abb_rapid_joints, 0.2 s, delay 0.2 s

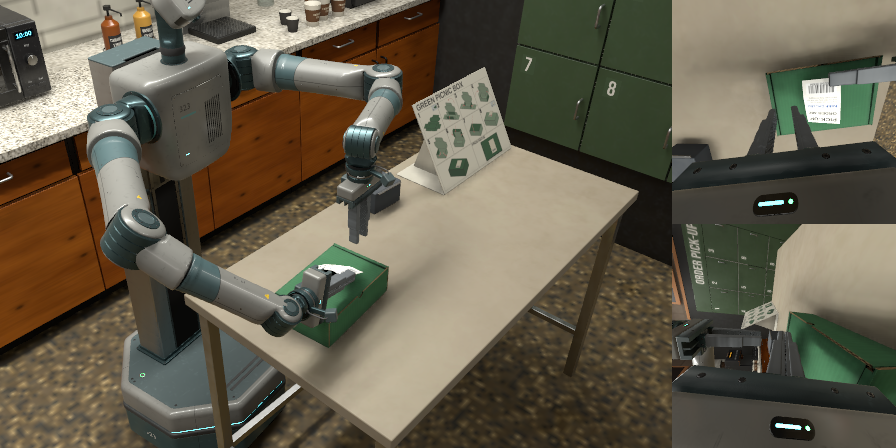R joints 90 41 -125 81 19 50 -35, 664 -103 126, 3 97 -23, -1 -23 -97, 0. L joints 93 15 -90 89 93 -91 -108, 623 5 169, 0 0 -100, -3 -100 0, 28. Torso joints 726. Base. Camera 1327 -1172 1155, -45 69 -57, 83 55 1
T_ROB_R: MoveAbsJ [89.7,40.5,-125.4,80.6,19.0,49.7,-34.9], vmax, fine, tool0;
T_ROB_R: g_MoveTo 0.0;
T_ROB_L: MoveAbsJ [93.0,15.1,-89.9,88.8,92.5,-91.0,-108.0], vmax, fine, tool0;
T_ROB_L: g_MoveTo 28.0;
Set_torso [726.2];
Set_base [0.0,0.0,0.0];

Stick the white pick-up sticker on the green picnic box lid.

T_ROB_R: MoveAbsJ [86.1,39.7,-124.0,78.2,17.9,49.9,-36.2], vmax, fine, tool0;
T_ROB_L: MoveAbsJ [90.0,7.0,-91.3,89.1,89.8,-88.8,-99.9], vmax, fine, tool0;
Set_torso [725.1];
Set_base [0.0,0.1,0.0];
